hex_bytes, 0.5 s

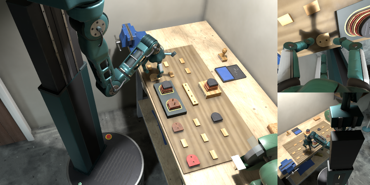R 75 952 993, 0 100 -1, -53 0 -85, 61, tips 0 -39 152, 33 19 152, -34 20 152. Base. Camera 1870, -1 75 66, 100 1 0

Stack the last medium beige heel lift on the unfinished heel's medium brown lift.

7F67F7878800800800958800800800800800800800800800800800800
